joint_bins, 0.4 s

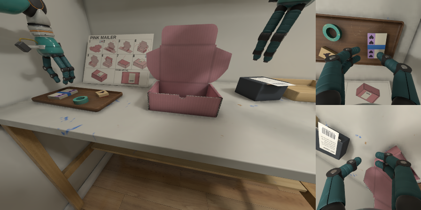R joints 111 68 -77 99 93 -83 -84, 559 -200 979, 20 1 -98, -75 64 -15, 32, tips 0 -25 146, 12 24 146, -12 24 146. L joints 69 80 -43 73 -94 91 97, 534 497 878, 0 0 -100, 4 100 0, 38, tips 0 29 146, 12 -27 147, -12 -27 147. Torso joints 426. Base. Head 12 28. Camera 191 19 988, 86 18 -47, 21 -98 0

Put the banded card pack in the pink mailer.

128 128 128 128 128 128 128 66 128 128 128 128 128 128 128 128 128 126 127 128 115 128 125 121 143 128 132 128 128 123 128 128 124 128 128 128 128 128 128 128
